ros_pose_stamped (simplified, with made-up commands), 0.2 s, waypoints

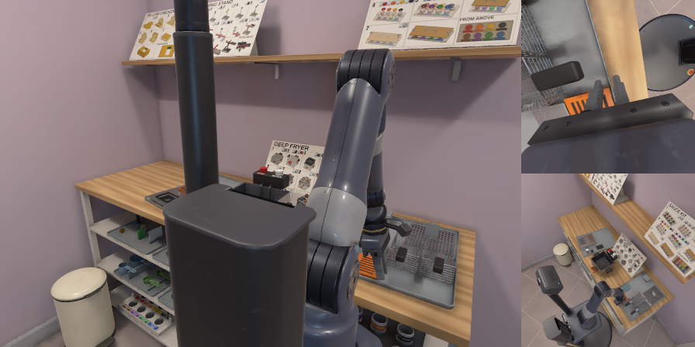R 404 -36 45, 1 -26 -97, -100 -4 0, 21. Base. Camera -371 -178 563, 78 55 -31, 58 -82 0
pose: {position: {x: 0.4036, y: -0.0360, z: 0.0451}, orientation: {x: 0.715, y: -0.687, z: 0.094, w: 0.092}}
gripper: {position: 0.0209}
base: {forward: 0.0000, left: 0.0000, turn_left: 0.000}

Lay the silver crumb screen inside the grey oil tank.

pose: {position: {x: 0.4032, y: -0.0355, z: 0.0266}, orientation: {x: 0.715, y: -0.687, z: 0.094, w: 0.091}}
base: {forward: 0.0001, left: -0.0001, turn_left: 0.000}
